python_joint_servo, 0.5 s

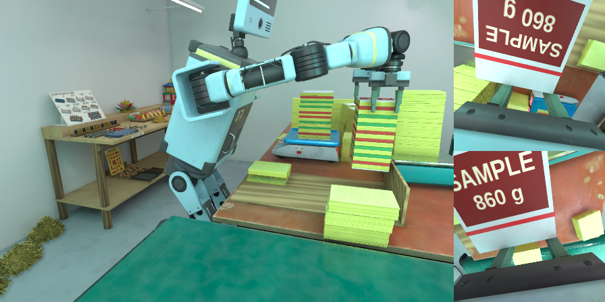R joints 126 6 -91 47 -82 101 -47, 621 -83 331, 0 -4 -100, 100 -2 0, 59. L joints 130 15 -94 64 -76 99 -41, 583 99 338, 0 3 -100, -100 2 0, 59. Torso joints 444. Base. Camera 422 -1156 464, -31 91 -27, 95 31 -2
right.servo_j([2.204, 0.097, -1.587, 0.814, -1.427, 1.764, -0.823])
right.gripper.move(0.059)
left.servo_j([2.264, 0.258, -1.642, 1.122, -1.321, 1.727, -0.720])
left.gripper.move(0.059)
torso.move(0.444)
base.move(0.000, 0.000, 0.000)

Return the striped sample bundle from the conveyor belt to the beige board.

right.servo_j([2.075, 0.152, -1.624, 0.960, -1.478, 1.626, -0.747])
left.servo_j([2.136, 0.290, -1.684, 1.236, -1.398, 1.584, -0.657])
